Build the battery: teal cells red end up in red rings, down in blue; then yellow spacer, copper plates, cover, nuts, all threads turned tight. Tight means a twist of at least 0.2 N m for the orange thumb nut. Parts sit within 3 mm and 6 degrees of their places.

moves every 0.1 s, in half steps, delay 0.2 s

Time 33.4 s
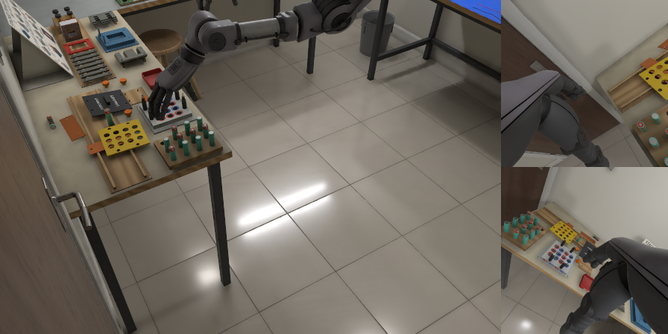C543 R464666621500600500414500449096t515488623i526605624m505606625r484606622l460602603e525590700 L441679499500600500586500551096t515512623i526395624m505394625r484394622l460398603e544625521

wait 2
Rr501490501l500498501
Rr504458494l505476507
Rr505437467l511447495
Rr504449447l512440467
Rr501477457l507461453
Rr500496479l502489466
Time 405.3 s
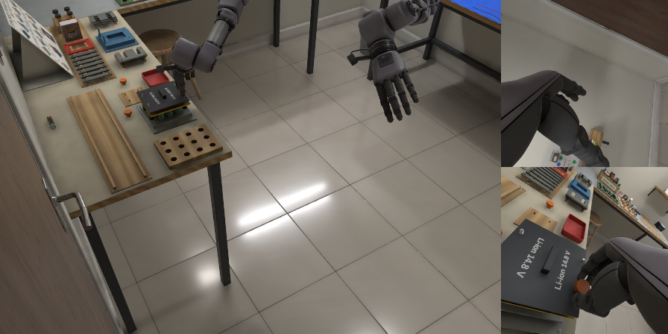C543 R430721579500600500471500596020t515529624i522563625m505563625r488543556l472540552e479652621 L579666472540578451531539587096t515512623i526395624m505394625r484394622l460398603e617646582

hold
R502500499t500505499i500498500m500496499
R502500499500496500500t500501500i500499500m500499500l500500501
R504498499500484500500t500499500i500501500m500501500
R504500499500464500500
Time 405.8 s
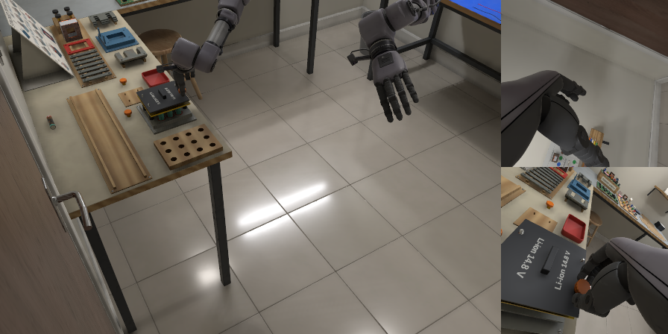C543 R430721578499600500470500596020t515529624i522564626m505563626r488543556l472540551e479652621 L579666472540578451531539587096t515512623i526395624m505394625r484394622l460398603e617646582

R502500499500440500500t500499500i500501500m500501500
R500500500500416500500t500498500i500501500m500501500
R502500499500400500500t500498500i500502500m500503500
R503500500500394500500i500502499m500502499
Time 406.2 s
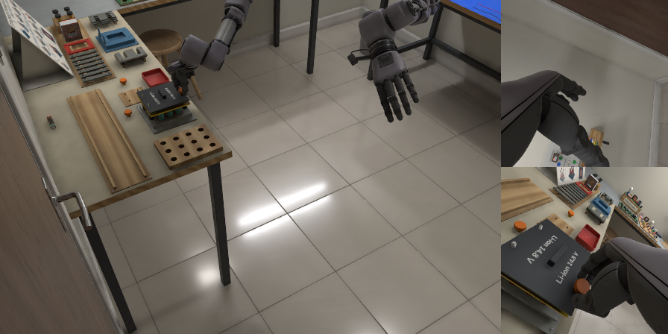C543 R431721578500600500433500574024t515527624i522566626m505565626r488543556l472540552e486651628 L579666472540578451531539587096t515512623i526395624m505394625r484394622l460398603e617646582

R501500502498392501500
R500500503498392501500i500500499
R501500502498390501500i500501500m500501500r500499501l500499501
R501500502498390501500r500499505l500499504
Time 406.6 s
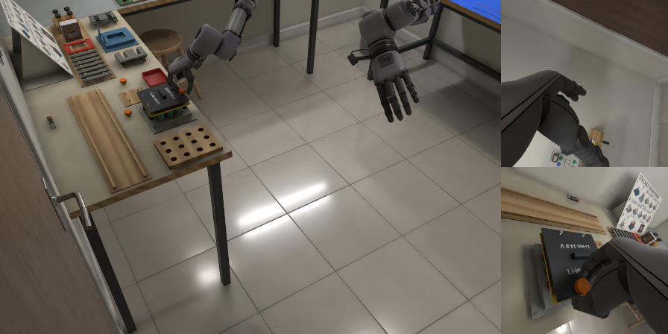C543 R431721578500600501400500504027t515526624i522568625m505567625r488543556l472540552e491647646 L579666472540578451531539587096t515512623i526395624m505394625r484394622l460398603e617646582

R500498503497396500500r500499505l500498505
R500498503499398498500r500499505l500499505
R498498501499404498500r500499505l500499504
R498498501497406500500r500499504
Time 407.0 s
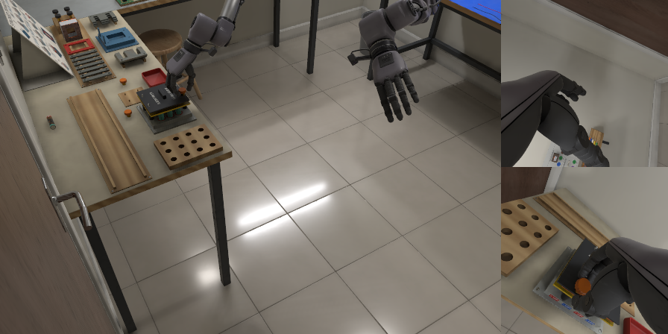C543 R431721579500600501421500438028t515526624i522569625m505568625r488542561l473538556e485642660 L579666472540578451531539587096t515512623i526395624m505394625r484394622l460398603e617646582

R498500501499408498500r500499503
R498500501499408498500
R497498500499408498500
R497498500502404499500
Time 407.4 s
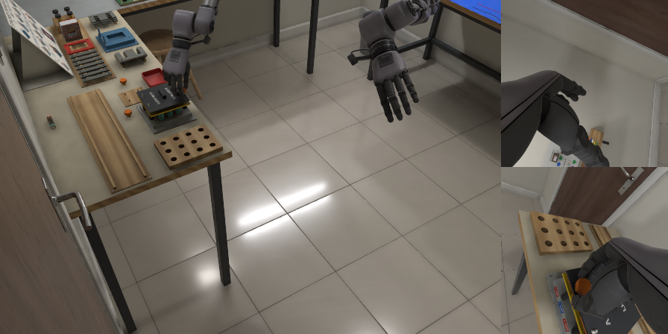C543 R431721579499600500480500402028t515526624i522569625m505568625r489540566l473538559e469636667 L579666472540578451531539587096t515512623i526395624m505394625r484394622l460398603e617646582

R499498498502400499500
R499498498500396497500
R497498500502392496500
R499498498502390496500
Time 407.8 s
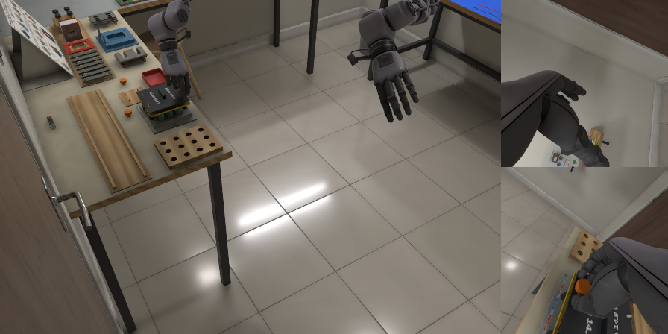C543 R431721579498600500558501419028t515526624i522569625m505568625r489540566l473538559e444631661 L579666472540578451531539587096t515512623i526395624m505394625r484394622l460398603e617646582

R499498498500392497500
R499498498502392499500
R499498498503392498500
R499498498504404499500
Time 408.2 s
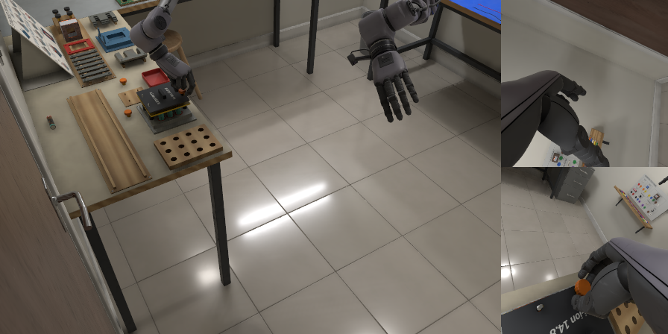C543 R430721579499600498599501487028t515526624i522569625m505568625r489540566l473538559e443639643 L579666472540578451531539587096t515512623i526395624m505394625r484394622l460398603e617646582

R500498497504422499500
R500498500504448499500
R500498500503476500500
hold
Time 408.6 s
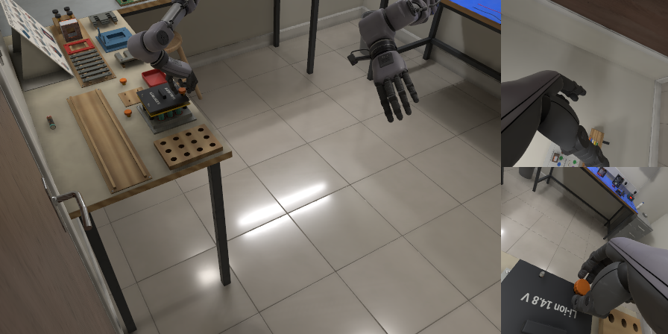C543 R431721579500600499591500540028t515526624i522569625m505568625r489540566l473538559e449645630 L579666472540578451531539587096t515512623i526395624m505394625r484394622l460398603e617646582

hold
hold
R500500500500502500500t500503500i500498500m500497500
R498500501500504500500t500504500i500496500m500495500
R498500501500508500500t500504500
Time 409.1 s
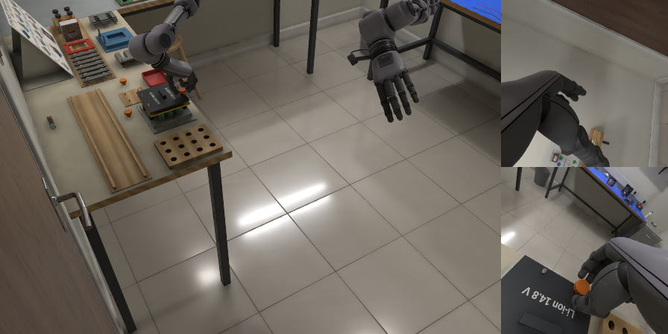C543 R430721579500600500589500546028t515526624i522569625m505568625r489540566l473538559e451646627 L579666472540578451531539587096t515512623i526395624m505394625r484394622l460398603e617646582

R500500500500514500500t500499500i500496500m500495500
R500500500500532500500i500496500m500499500
R498500501500554500500i500499500m500501500
R498500501500580500500t501505499m500498499
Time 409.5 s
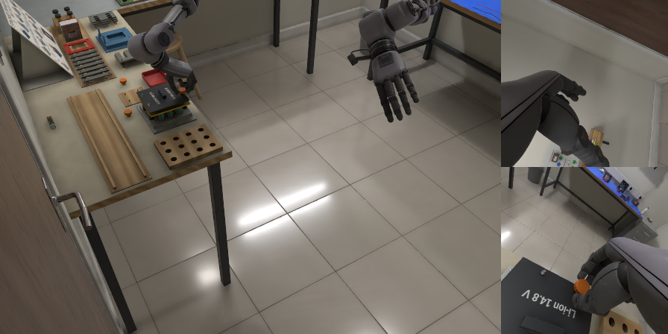C543 R430721579500600500592500540022t515528624i522565625m505564625r489540566l473538559e450645628 L579666472540578451531539587096t515512623i526395624m505394625r484394622l460398603e617646582

R500500500498606501500t501510498i500498499m500495498r500500497l500500498
R501498502497614500500i500497499
R501498502497618500500i500496499r500500497l500500497
R501500502497616500500r500500497
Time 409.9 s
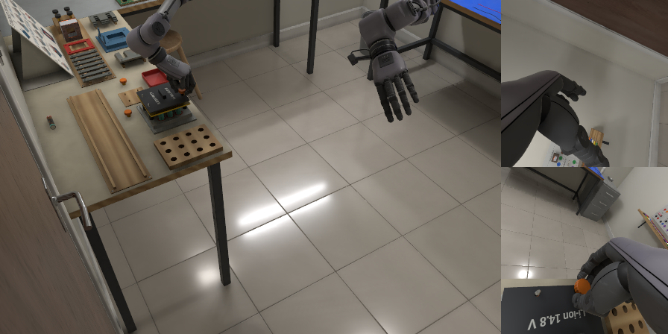C543 R430721579499600501596502472020t515529624i522564625m505564625r489540564l473538558e441636648 L579666471540578451531539587096t515512623i526395624m505394625r484394622l460398603e617646582

R501500502497616500500l500500498
R501500502497610500500r500500497l500500498
R501500502498602501500m500495498r500501497l500500498
R503498500498596501500
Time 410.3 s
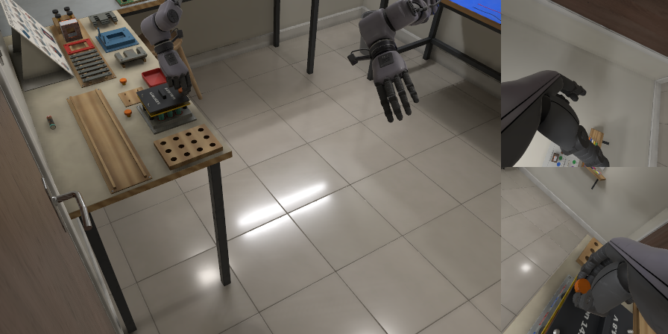C543 R431721579500600501551501414020t515530624i522564625m505564625r489540561l473538556e444631661 L579666472540578451531539587096t515512623i526395624m505394625r484394622l460398603e617646582

R503500500497590502500r500501497l500501498
R503500500498592504500
R503500500500590503500
R502500499501590502500r500501499l500501498
